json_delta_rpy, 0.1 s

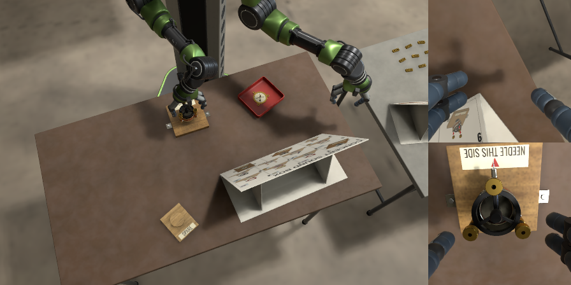R 418 133 116, 0 0 -100, -62 79 0, 92, tips 0 -55 146, 12 54 147, -12 54 147. L 245 692 145, 0 0 -100, -1 100 0, 64, tips 0 41 145, 12 -40 147, -12 -41 147. Base. Camera 1036 419 1341, -38 -12 -92, -27 96 -1

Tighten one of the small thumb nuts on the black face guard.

{"right": {"position": {"x": -0.2, "y": 0.4, "z": -0.1}, "rotation": {"roll": 0.0, "pitch": 0.0, "yaw": -0.3}}}
